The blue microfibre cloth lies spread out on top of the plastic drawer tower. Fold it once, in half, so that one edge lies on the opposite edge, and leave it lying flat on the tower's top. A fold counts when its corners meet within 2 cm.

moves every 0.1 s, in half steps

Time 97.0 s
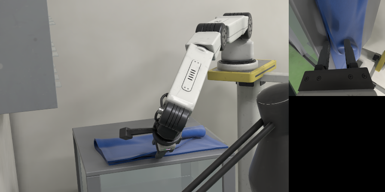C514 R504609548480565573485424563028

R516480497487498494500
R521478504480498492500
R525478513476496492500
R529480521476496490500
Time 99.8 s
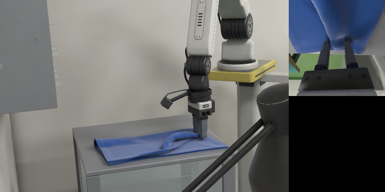C514 R535612577500600500462500593028

R500506500
hold
hold
R500504500500498498495
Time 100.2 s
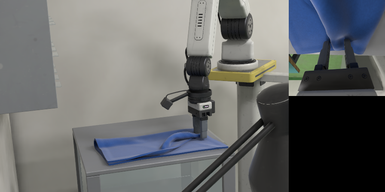C514 R535612577500600501462499592027

hold
R500504500500500500495
hold
R502504500498500500495
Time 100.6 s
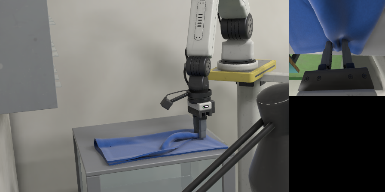C514 R535612577500600501462499592014

hold
R500504500500500498496
hold
R500504500500500500497
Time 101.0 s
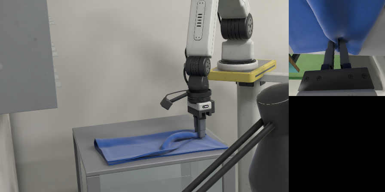C514 R535612578500600500462500592007

hold
R502504500500500500497
hold
hold
hold
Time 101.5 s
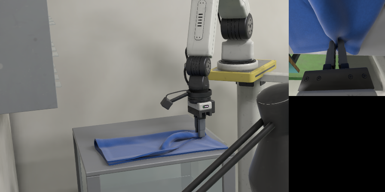C514 R535612577500600500462499592005

R500492500
R500480500500500498504
R500466500
R498452500
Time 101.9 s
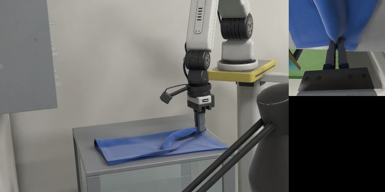C514 R535606577500600500462500592005

R498446500
R496448499
R496458499
R498470500
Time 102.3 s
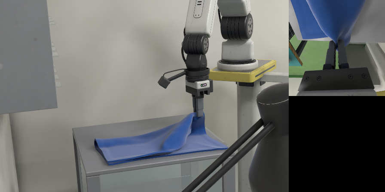C514 R534596577500600500462500592005

R500486500
R500496500
hold
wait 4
R498496498495502495500
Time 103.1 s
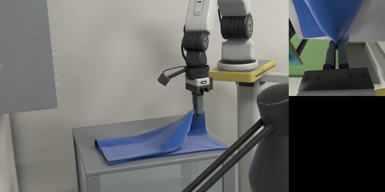C514 R534595577501600500462501592005

R497492496489506488500
R497488496484510483500
R497488496480514479500
R497488494477514476500
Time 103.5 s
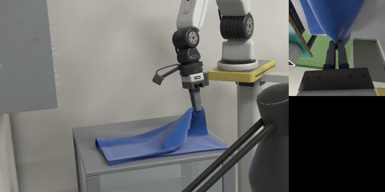C514 R534593577514598486471517594005

R497488494477514476500
R499488494479514476500
R499490494479514476500
R499494494479514478500
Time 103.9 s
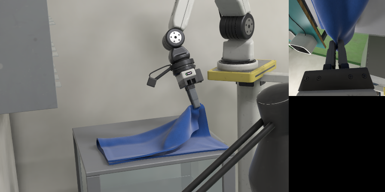C514 R533590575528591468485537592005

R499494494480512479500
R499496494482510483500
R501498494487508486500
R502498498492504491500
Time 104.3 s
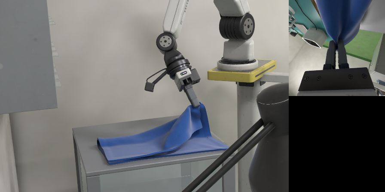C514 R533590574536582456496548588005

hold
hold
hold
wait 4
R509506494
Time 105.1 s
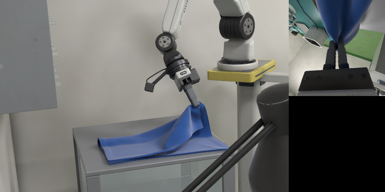C514 R533590574536582456497549587005

R520512488
R524520489503498504500
R522528496507496507500
R510528508513494514500
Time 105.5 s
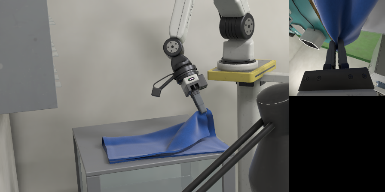C514 R538595572534585460493545589005

R494522522518490521500
R482516532521488522500
R474514536520488521500
R478512533516490517500
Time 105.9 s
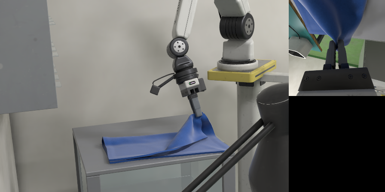C514 R534598579523594475480530593005

R483510526511492514500
R490506514
hold
R500500500502500500500
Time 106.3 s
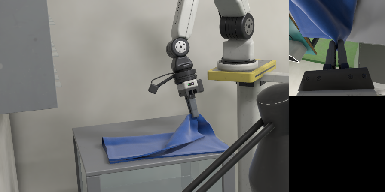C514 R532599582519596479476525594005

hold
hold
R493504505503494506500
R486508513509486513500
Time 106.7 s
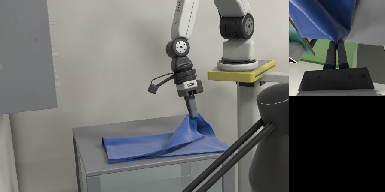C514 R531600583517597482472522593005

R481514516513482516500
R481518516516480517500
R482522514516478519500
R484524513514478520500
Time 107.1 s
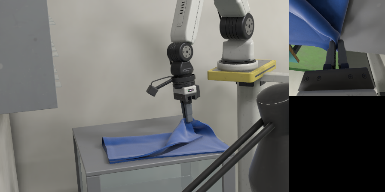C514 R527604586506600495456507590005

R488522511511482514500
R493516505508488511500
R496510503
hold
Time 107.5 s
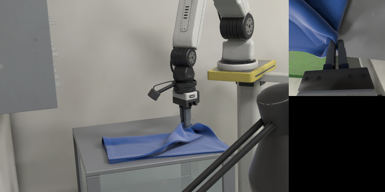C514 R526607587500600500450500586005

hold
hold
R502498502500498500517
R503496504
R504486501
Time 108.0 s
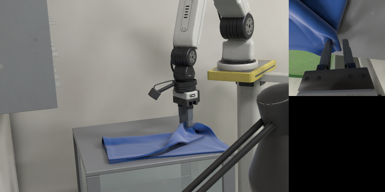C514 R526606588500600500449500586022

R505474493
R513466481500492500500
R518466468500484500500
R523484459502478500500
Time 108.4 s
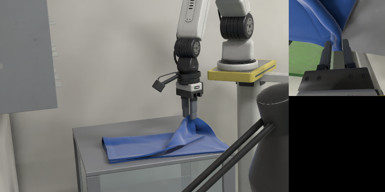C514 R529599582500600500442500582022

R522504457502476500500
R517516470500480500500
R507520484500486500500
R503514493
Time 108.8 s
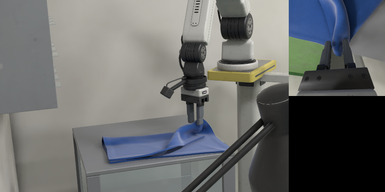C514 R532603577500600501432499573022

hold
hold
hold
R514500489
R529502480
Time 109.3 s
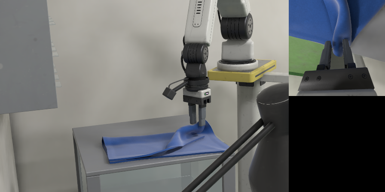C514 R534603575500600500432499573022

R530510476498500500500
R522520477
R514528487
R504530497
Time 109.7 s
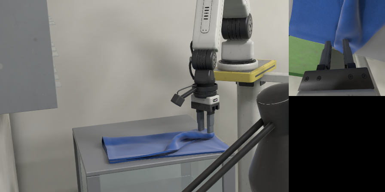C514 R539608572499600500432500573022

R493524507
R484516513
R481508520
R481504520
